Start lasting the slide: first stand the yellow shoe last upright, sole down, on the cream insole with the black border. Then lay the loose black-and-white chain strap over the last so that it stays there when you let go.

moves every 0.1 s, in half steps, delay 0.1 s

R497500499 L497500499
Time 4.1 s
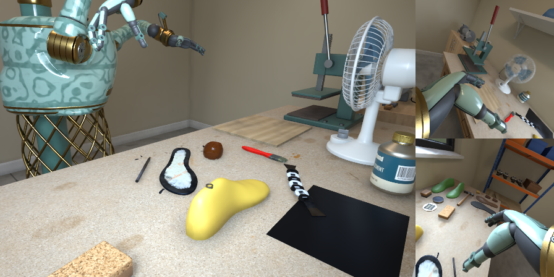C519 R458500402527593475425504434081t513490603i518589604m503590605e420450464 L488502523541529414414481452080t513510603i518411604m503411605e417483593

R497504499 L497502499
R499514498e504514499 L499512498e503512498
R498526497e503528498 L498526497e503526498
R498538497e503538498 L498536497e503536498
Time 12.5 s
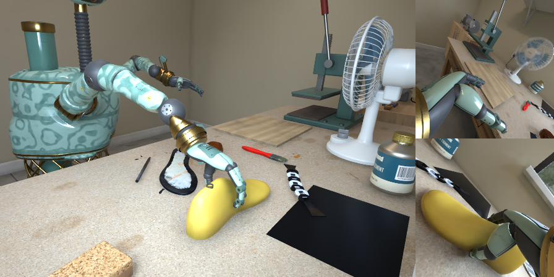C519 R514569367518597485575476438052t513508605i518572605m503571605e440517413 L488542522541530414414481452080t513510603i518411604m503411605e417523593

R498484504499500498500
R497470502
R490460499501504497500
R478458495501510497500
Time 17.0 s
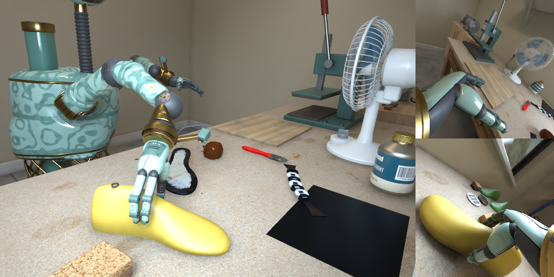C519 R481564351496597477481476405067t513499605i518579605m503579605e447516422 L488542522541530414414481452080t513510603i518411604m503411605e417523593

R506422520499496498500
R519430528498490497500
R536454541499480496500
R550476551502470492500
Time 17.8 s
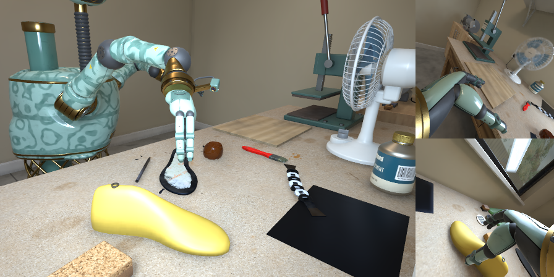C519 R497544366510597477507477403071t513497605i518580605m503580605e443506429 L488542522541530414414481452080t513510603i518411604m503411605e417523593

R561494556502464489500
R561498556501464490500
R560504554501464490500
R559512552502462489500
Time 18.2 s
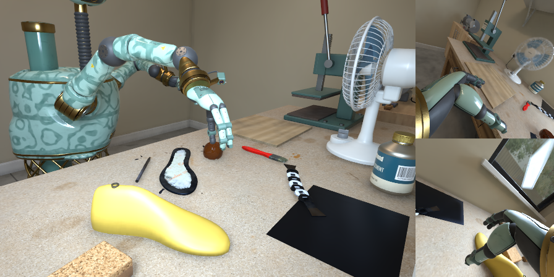C519 R512543378522596482532476408071t513497605i518580605m503580605e443505431 L488542522541530414414481452080t513510603i518411604m503411605e417523593

R560528554502462489500
R564542556502464489500
R563558555502466489500
R560570551501466490500
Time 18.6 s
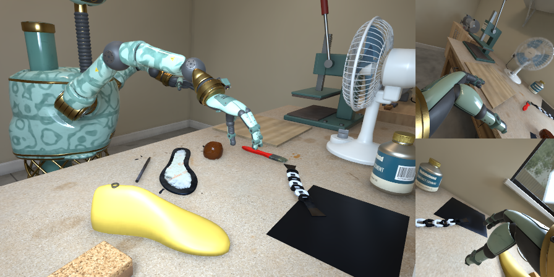C519 R524547389532594490552474419071t513497605i518580605m503580605e446508431 L488542522541530414414481452080t513510603i518411604m503411605e417523593

R558574551501466490500
R551570545502468492500
R529544526501482494500
R506516508501494497500
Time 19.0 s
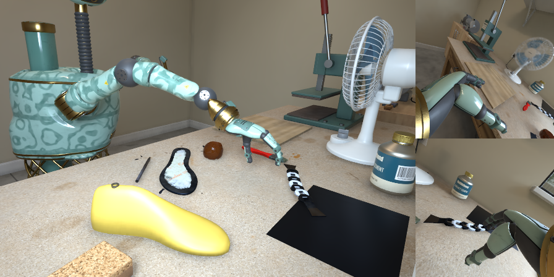C519 R540563402540592501570470436071t513497605i518580605m503580605e453519430 L488542523541530414414481452080t513510603i518411604m503411605e417523593

hold
hold
hold
hold
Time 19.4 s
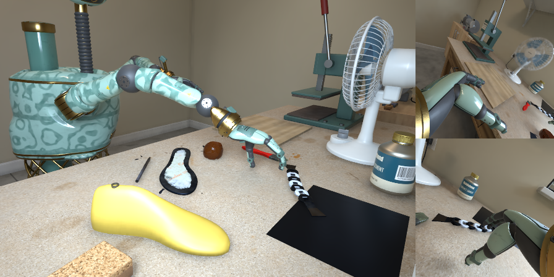C519 R541565403541591502572469438071t513497605i518580605m503580605e453521430 L488542522541529414414481452080t513510603i518411604m503411605e417523593

R497502499
hold
hold
hold
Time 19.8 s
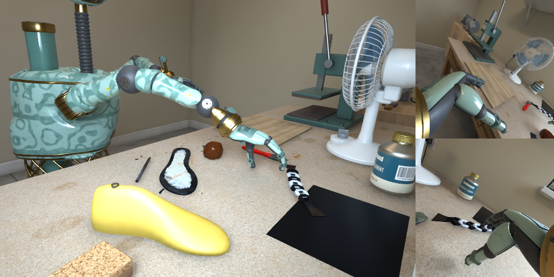C519 R541566402541591502572469437071t513497605i518580605m503580605e453521429 L488542522541530414414481452080t513510603i518411604m503411605e417523593

Rt504503500i500503499m500501500
Rt527519499i501512497m500508500
Rt546542489i503523491m500522497
Rt545562473i504531483m500534491
Rt517570461i504528480m500539482
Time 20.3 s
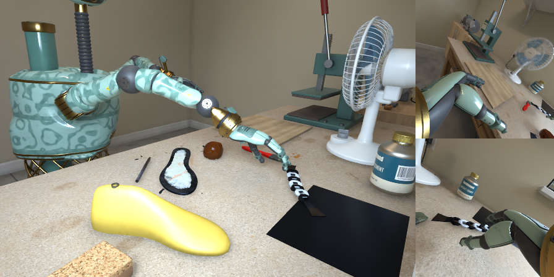C519 R541566402541591502572469437066t537512605i519591603m503589605e453521429 L488542522541530414414481452080t513510603i518411604m503411605e417523593

Rt490557465m500524486
Rt483532480m500513490
Rt489512493i500501498m500502498
Rt495498505i501494506m500480513
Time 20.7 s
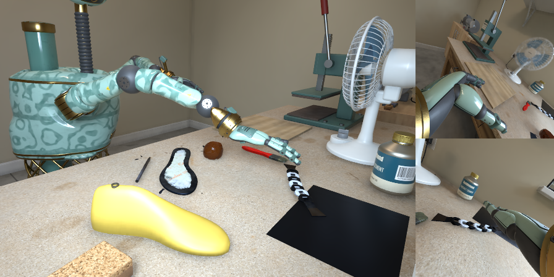C519 R541566402541591502572469437027t554583565i522619584m503625590e453521429 L488542522541530414414481452080t513510603i518411604m503411605e417523593

Rt493491511i502486512m501433513
Rt486486514i502482514m501411481
Rt481485510i501480513m501430452
Rt484489506
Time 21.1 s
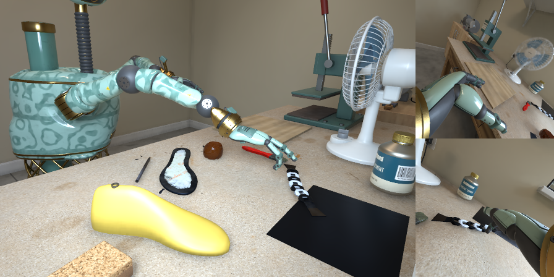C519 R541566402541591502572469437000t541575576i524604596m504548593e453521429 L488542522541530414414481452080t513510603i518411604m503411605e417523593

Rt491493503i500491505
Rt496498500i500496502
Rt499498500m500500497
R502512499
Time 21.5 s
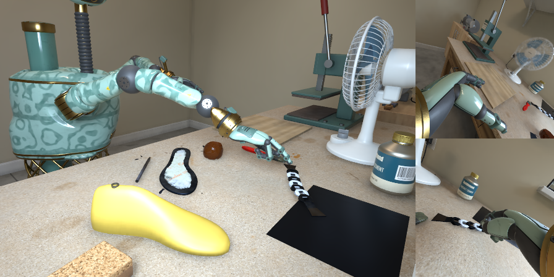C519 R541566402541591502572469437000t528567579i524593602m504533555e453521429 L488542522541530414414481452080t513510603i518411604m503411605e417523593

R517532493
R522542490
R513536491
R502526496
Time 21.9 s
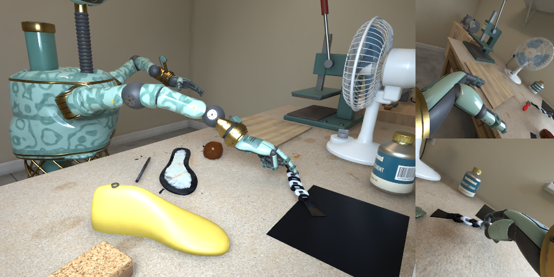C519 R545572401541591502572470437000t528566579i524592602m504533554e457531428 L488542522541530414414481452080t513510603i518411604m503411605e417523593

R496518501501500497500
R494514502
R492516503
R493512504
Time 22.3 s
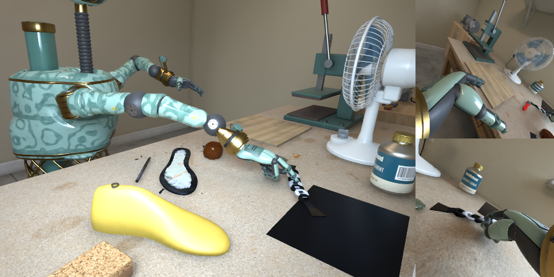C519 R546577400542591503571469437000t528566580i524592602m504533554e458537428 L488542522541529414414481452080t513510603i518411604m503411605e417523593

hold
R495504503
hold
hold
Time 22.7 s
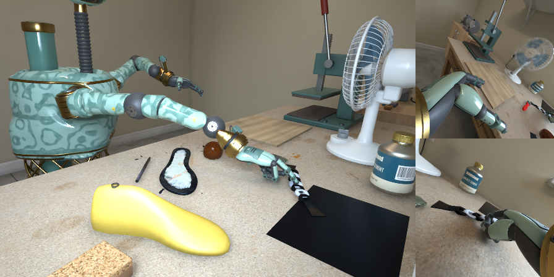C519 R546578400542591502571468437000t528566580i524594602m504533554e458538428 L488542523541529414414481452080t513510603i518411604m503411605e417523593

hold
Ri500498500
R489504502
R483504504501500504500i500497501
R476500504502502506500
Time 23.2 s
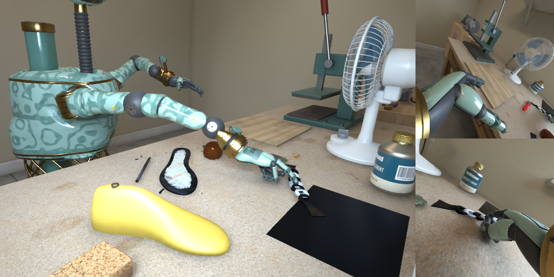C519 R545578400542591502571469437000t528566580i525595600m504533554e458537428 L488542523541530414414481452080t513510603i518411604m503411605e417523593

R467498505503502505500i499496502
R457498504503504508500i498495502
R446498505505504511500i498494502
R440496504505504511500i497493503
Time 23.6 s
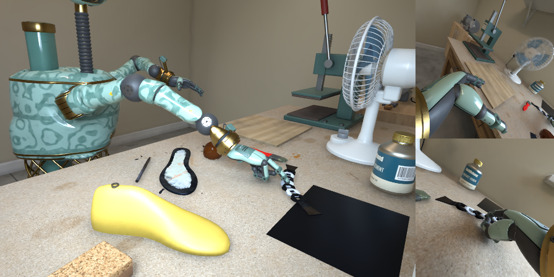C519 R539577401538592503571473436000t528566580i526596600m504533554e456527429 L488542523541529414414481452080t513510603i518411604m503411605e417523593

R440498504504504509500
R440500504503504508500
R441500505503506508500i497492503
R441498505503506508500
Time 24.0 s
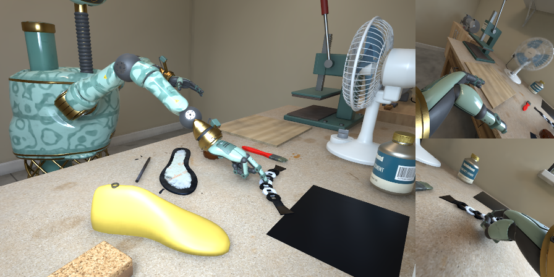C519 R526576402533594504571478433000t528566580i525595601m504533554e451515433 L488542523541529414414481452080t513510603i518411604m503411605e417523593

R440500504502504506500i497491503
R442500503502504503500
R443500504502504503500
R443500504502504503500i497494502
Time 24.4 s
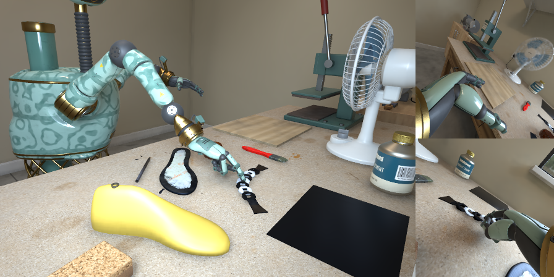C519 R515575402532595504569480430000t528566580i524592602m504533554e447507438 L488542523541529414414481452080t513510603i518411604m503411605e417523593

R442500503502504503500
R456500503501504504500i498496501
R478502503
hold
